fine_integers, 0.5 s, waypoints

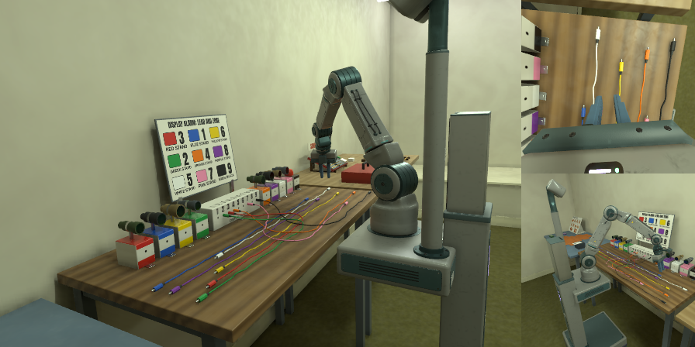R 458 -367 112, 5 -25 -97, -97 -24 1, 20. Base. Camera -228 1177 440, 55 -81 -18, -83 -55 -5
45784,-36697,11166,23289,-18315,2971,2036,0,0,0

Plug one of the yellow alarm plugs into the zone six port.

43642,-44040,6875,21812,-19871,2763,2036,-4,0,0
